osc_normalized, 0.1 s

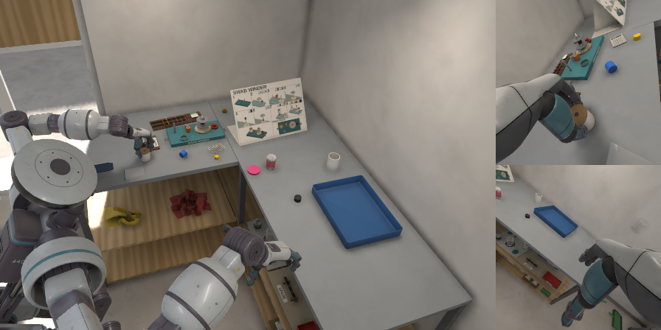R 661 -496 315, 0 0 -100, 100 0 0, 119, tips 21 -14 152, 30 130 154, 6 130 155. L 563 557 51, 0 0 -100, -83 -56 0, 43, tips 21 -26 153, 33 -89 155, 9 -89 154. Base. Camera 212 -1084 1387, 38 65 -66, 88 -48 4

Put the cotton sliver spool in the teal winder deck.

[0.000, 0.000, 0.000, 0.000, 0.000, 0.000, -1.00, 0.000, 0.000, 0.000, 0.000, 0.000, 0.000, 0.000, 0.000, 0.000, -0.001, 0.002, 0.017, 0.000, 0.000, 0.000, 0.57, -0.001, -0.009, 0.000, -0.001, 0.006, 0.000, 0.000, 0.007, 0.000, 0.000, 0.000, 0.000]
